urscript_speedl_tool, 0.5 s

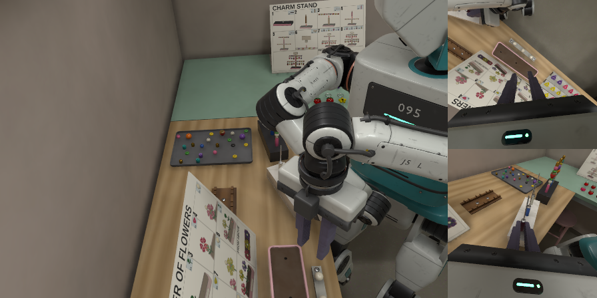R 154 795 692, -45 56 69, 84 0 55, 11. L 109 566 373, 0 100 0, 70 0 -71, 30. Base. Camera 864, -6 66 75, 100 9 0

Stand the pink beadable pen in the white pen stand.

speedl(in_tool([-0.007, 0.000, 0.005, 0.00, 0.00, 0.00]), a=5) # right
rq_move(196) # right
speedl(in_tool([0.000, 0.000, 0.000, 0.00, 0.00, 0.00]), a=5) # left
rq_move(195) # left
set_base([0.000, 0.000, 0.000])
